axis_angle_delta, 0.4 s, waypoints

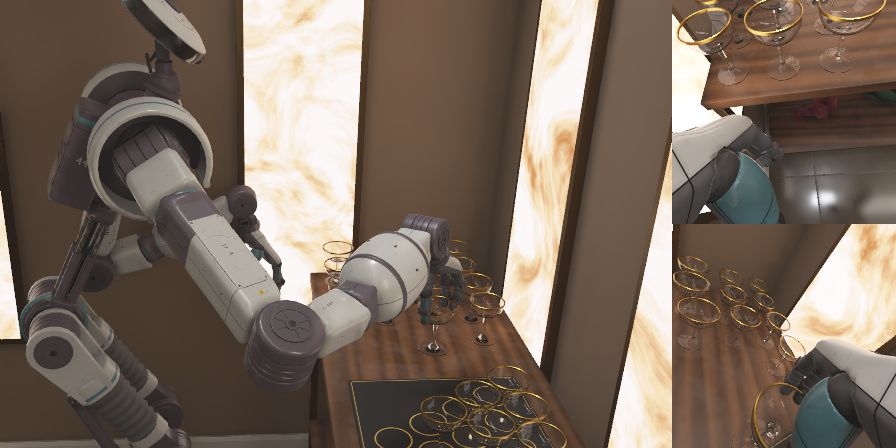R 666 -301 914, 1 0 -100, 85 53 1, 74, tips 21 10 153, 30 105 155, 6 104 154. L 365 209 747, -42 -26 -87, -89 -8 46, 119, tips 21 14 152, 30 -130 154, 6 -130 154. Base. Camera -86 -1654 1732, 32 87 -38, 94 -33 4

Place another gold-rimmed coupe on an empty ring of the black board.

right position: -8.1 -13.4 -3.2; rotation: -0.10 0.99 -0.11 0.4; gripper: 5.9; thumb: 0.1 1.1 0.0; index: 0.0 -0.9 0.0; middle: 0.0 -0.4 -0.1
left position: 0.0 0.0 0.0; rotation: 0.94 0.13 -0.32 0.1; index: 0.0 0.0 0.0; middle: 0.0 0.0 0.0
